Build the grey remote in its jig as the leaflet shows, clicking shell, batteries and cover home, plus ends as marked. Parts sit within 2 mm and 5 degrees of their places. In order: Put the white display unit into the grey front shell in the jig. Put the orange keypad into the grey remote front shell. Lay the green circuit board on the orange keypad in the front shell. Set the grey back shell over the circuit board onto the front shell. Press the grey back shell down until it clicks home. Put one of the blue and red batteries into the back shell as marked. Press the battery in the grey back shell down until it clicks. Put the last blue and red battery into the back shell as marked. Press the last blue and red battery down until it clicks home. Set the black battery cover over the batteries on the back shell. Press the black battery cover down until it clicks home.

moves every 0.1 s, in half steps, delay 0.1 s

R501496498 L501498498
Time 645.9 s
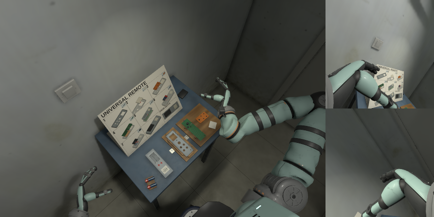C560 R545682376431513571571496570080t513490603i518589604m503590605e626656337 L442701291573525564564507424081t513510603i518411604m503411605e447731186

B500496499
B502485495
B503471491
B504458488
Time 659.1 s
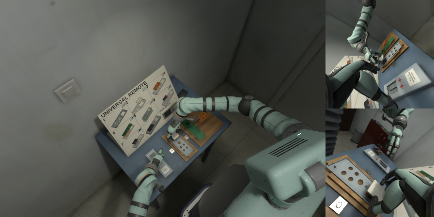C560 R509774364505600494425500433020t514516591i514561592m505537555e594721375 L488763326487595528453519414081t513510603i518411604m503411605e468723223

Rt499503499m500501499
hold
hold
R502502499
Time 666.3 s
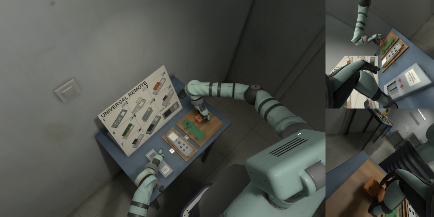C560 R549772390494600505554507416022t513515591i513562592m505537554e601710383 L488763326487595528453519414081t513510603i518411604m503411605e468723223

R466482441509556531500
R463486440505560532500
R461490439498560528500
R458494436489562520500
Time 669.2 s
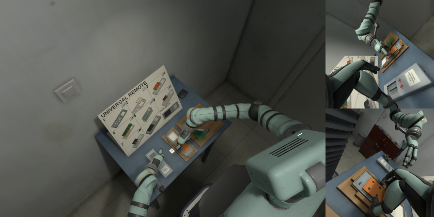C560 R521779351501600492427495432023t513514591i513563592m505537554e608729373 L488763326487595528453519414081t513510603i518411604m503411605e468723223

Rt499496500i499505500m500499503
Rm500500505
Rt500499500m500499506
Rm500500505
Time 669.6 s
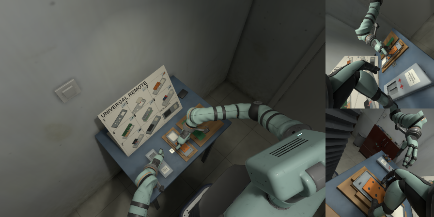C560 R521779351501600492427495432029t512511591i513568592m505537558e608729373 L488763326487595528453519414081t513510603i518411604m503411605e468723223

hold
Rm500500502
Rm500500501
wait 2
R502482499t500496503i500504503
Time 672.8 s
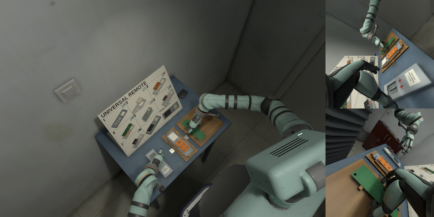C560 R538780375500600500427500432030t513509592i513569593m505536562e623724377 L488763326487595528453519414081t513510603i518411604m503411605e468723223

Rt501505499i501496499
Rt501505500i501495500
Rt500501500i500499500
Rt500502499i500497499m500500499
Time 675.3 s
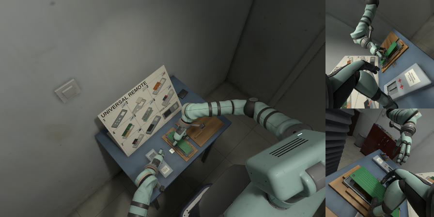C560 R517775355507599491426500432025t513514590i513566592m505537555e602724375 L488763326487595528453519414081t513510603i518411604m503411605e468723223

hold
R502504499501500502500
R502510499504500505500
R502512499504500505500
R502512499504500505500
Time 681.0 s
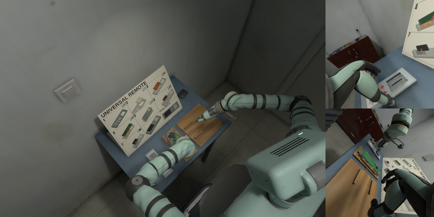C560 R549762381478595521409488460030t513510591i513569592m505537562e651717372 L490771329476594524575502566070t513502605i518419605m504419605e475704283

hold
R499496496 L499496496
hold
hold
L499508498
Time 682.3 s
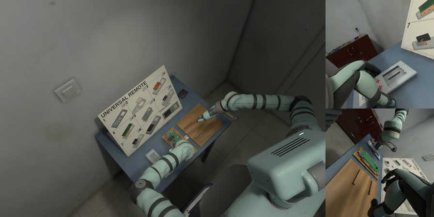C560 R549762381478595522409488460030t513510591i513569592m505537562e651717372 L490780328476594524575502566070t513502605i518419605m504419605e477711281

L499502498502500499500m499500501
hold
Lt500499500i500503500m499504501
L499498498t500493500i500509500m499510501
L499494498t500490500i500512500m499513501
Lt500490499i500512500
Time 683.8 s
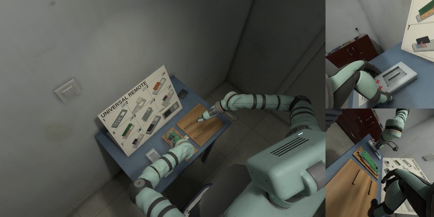C560 R549762381478595521409488460030t513510591i513569592m505537562e651717372 L489778329476594524575502566050t513493605i518431605m503430605e477710281

L505440503508480493500
L511456509512462486500e495470510
L517476514517448480500e500490506
L519484515520444477500e501498502
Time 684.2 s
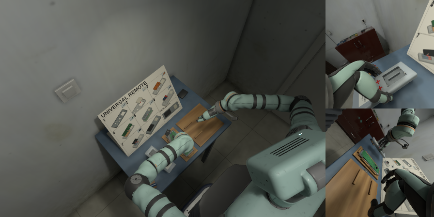C560 R549762381478595521409488460030t513510591i513569592m505537562e651717372 L492768330478594527559491581050t513493605i517431605m503430605e474701284

L517484516520442477500
L517486516520442475500
L519486515519444473500
L519486513517444474500
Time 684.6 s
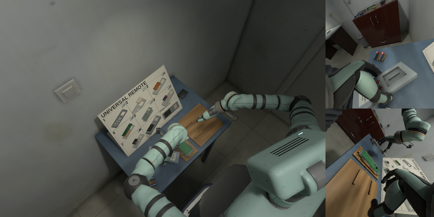C560 R549762381478595521409488460030t513510591i513569592m505537562e651717372 L496765335482593532515470594050t513493605i517431605m503430605e474701283

L519488513513442473500
L517490516510442472500
L518492518508444470500
L517492516505444469500
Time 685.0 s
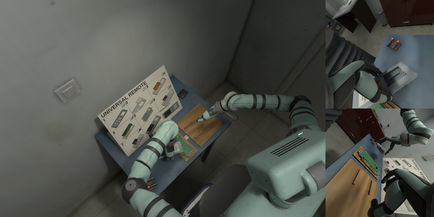C560 R549762381478595521409488460030t513510591i513569592m505537562e651717372 L500763339487593534466464587050t513493605i517431605m503430605e472702281

L517494516501442470500
L517496516498442471500
L518498518494444473500
L518500518489444472500
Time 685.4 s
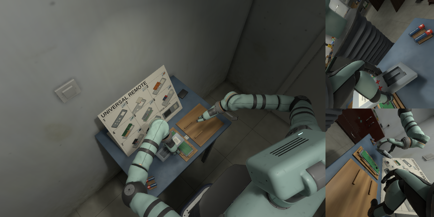C560 R549762381478595522409488460030t513510591i513569592m505537562e651717372 L504763343494596528425477562050t513493605i517431605m503430605e472705278

L518500518487442472500
L515504516482442476500
L515504516479444479500
L517506516477444480500
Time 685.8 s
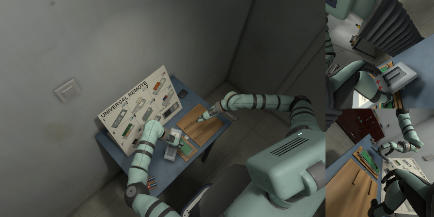C560 R549762381478595522409488460030t513510591i513569592m505537562e651717372 L508764347503599515403499524050t513493605i517431605m503430605e474709278

L517508516474444483500
L515508516473446485500
L515506516471446486500
L515508516467444489500
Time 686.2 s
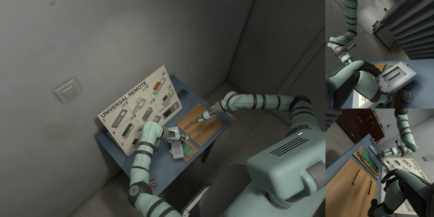C560 R549762381478595522409488460030t513510591i513569592m505537562e651717372 L513766351513599497403512480050t513493605i517431605m503430605e476712279

L515508516467446493500
L515510516468450497500
L513514515470454499500
L509520508481468499500
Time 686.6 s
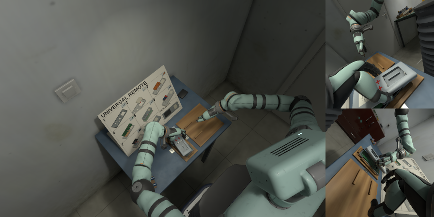C560 R549762381478595522409488460030t513510591i513569592m505537562e651717372 L516769354523595479420506441050t513493605i517431605m503430605e478712281

L505522503489484499500
L502514499
hold
hold
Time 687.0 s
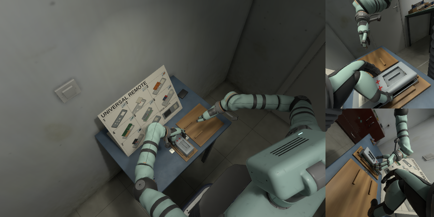C560 R549762381478595521409488460030t513510591i513569592m505537562e651717372 L517773355526593474427501432050t513493605i517431605m503430605e480713283

hold
L501504496
L501510496
L501506496501502502500
hold
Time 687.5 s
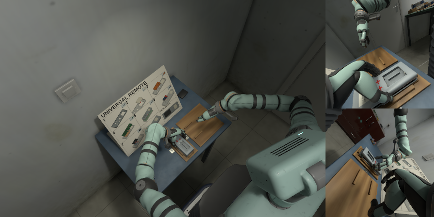C560 R549762381478595521409488460030t513510591i513569592m505537562e651717372 L517774355526593474427501432050t513493605i517431605m503430605e481714283

L499496498500500500500
hold
hold
L501498498t502478497i500515498m500507499
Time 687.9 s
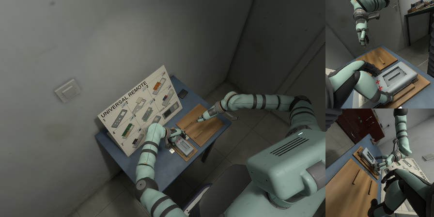C560 R549762381478595521409488460030t513510591i513569592m505537562e651717372 L517775355525593474427501432051t513493605i518431605m503430605e481714283

Lt500492500i500505500m500503500
Lt500501500i500499500m500499500
Lt500501500i500499500m500499500
Lt500501500i500498500m500498500
Lt500502500i500498500m500498500
Lt500505500i500494500m500494500
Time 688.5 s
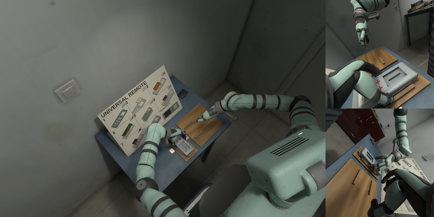C560 R549762381478595521409488460030t513510591i513569592m505537562e651717372 L517775355525593474427501432055t513496605i518429605m503428605e481714283

Lt500505500i500493500m500494500
Lt500503500i500495500
hold
L499494496
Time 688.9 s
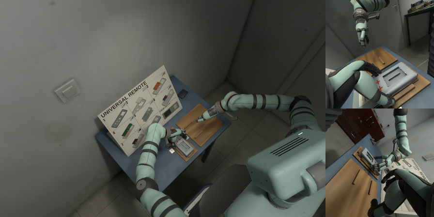C560 R549762381478595521409488460030t513510591i513569592m505537562e651717372 L517775355525593474427501432066t513501605i518422606m503422605e481714283

L499484496t500499500
L501474498
L501472498
L501472496
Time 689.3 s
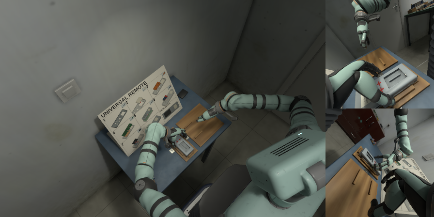C560 R549762381478595521409488460030t513510591i513569592m505537562e651717372 L517772355525593474427501432066t513500605i518422606m503422605e480713283

L499482496
L499492498
hold
hold
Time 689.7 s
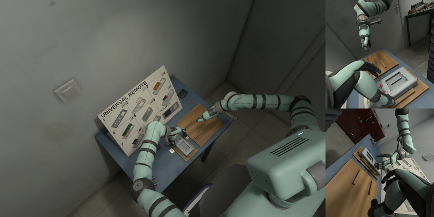C560 R549762381478595521409488460030t513510591i513569592m505537562e651717372 L517769355525593474427501432066t513500605i518422606m503422605e479711282

L501498498506500505500t500498500i500502500m500503500
L501500496509500510500t500493500i500507500m500508500e488492493
L501500496512500511500t500489500i500511500m500512500
L499500496512500511500t500489500i500511500m500512500
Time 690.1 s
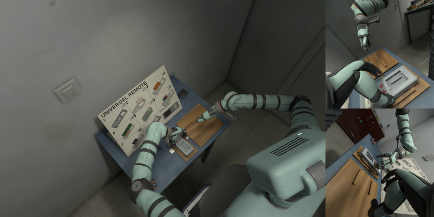C560 R549762381478595521409488460030t513510591i513569592m505537562e651717372 L517769355521595478427500432057t513496605i518426606m503427605e477710281

L499500496512500511500t500490500i500511500m500512500
L501500496512500511500t500490500i500511500m500505500
L501500496512500511500t500491500i500506500m500505500
L501500498512500511500t500497500i500504500m500503500
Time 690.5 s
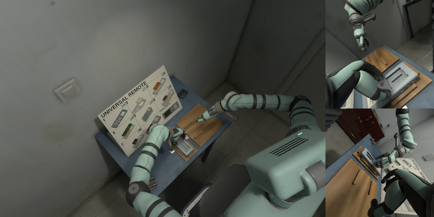C560 R549762381478595521409488460030t513510591i513569592m505537562e651717372 L517770355512598487427500432032t513483605i518440606m503439605e474710279

L501500498512500511500i500502500m500501500
L501500496511500509500t500491498i500508498m500504499
L501500496511500509500t500498500i500501500m500501500
L501502496511500509500
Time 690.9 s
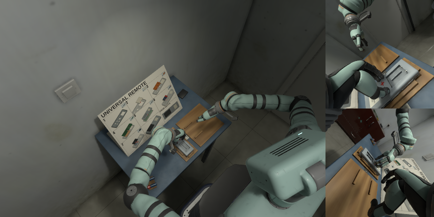C560 R549762381478595521409488460030t513510591i513569592m505537562e651717372 L517771355504600496427500432021t513478604i518446605m503442605e473709277

L501504498506500507500
L499506498i500498500
L499508498
L499514496
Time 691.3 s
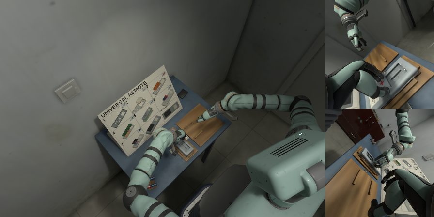C560 R549762381478595522409488460030t513510591i513569592m505537562e651717372 L517772355500600500427500432023t513479605i518443605m503442605e472709276

L499516496
L499520496i500498500
L499522498m501500500
Lt499500500
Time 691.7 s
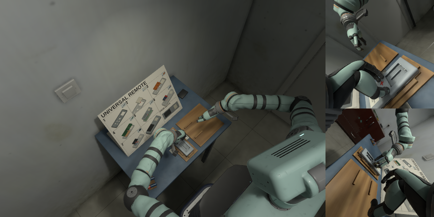C560 R549762380478595522409488460030t513510591i513569592m505537562e651717372 L517772355500600500427500432024t513479604i518444605m503443605e473710276

L499524496i500497501
L499526496m500499501
Lt499498500i500498501
Lt500490498i500503499m500502499
Lt501483496i500508498m500504499
Lt501480494i500510497m500505498
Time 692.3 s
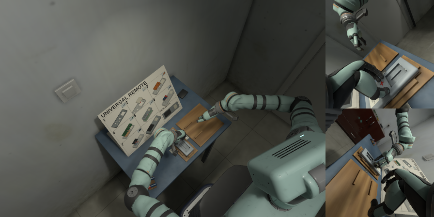C560 R549762380478595522409488460030t513510591i513569592m505537562e650717372 L517772356500600499427499432024t513480604i518444605m504443605e473710277

L499522496t502480494i500510497m500504499
L502508499t501488497i500501500m499500500
L504490501504500499500t500500501i500492503m500495502
L495460489508494500500t499515504i500486504m500490503
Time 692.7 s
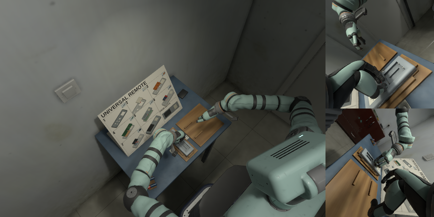C560 R549762380478595522409488460030t513510591i513569592m505537562e650717372 L516773355500600499427499432002t514466600i518454602m504449602e473710276

L486438473513484502500t499516504i500488502
L465458448524468503500
L450490425532454503500
L444502417533448498500
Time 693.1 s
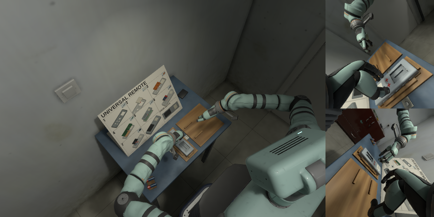C560 R549762381478595521409488460030t513510591i513569592m505537562e651717372 L512765350497599510436505423028t513481604i518440605m504440605e464706266

L439506416526444496500
L435510417513442496500
L435512417501440496500
L436512419489438497500
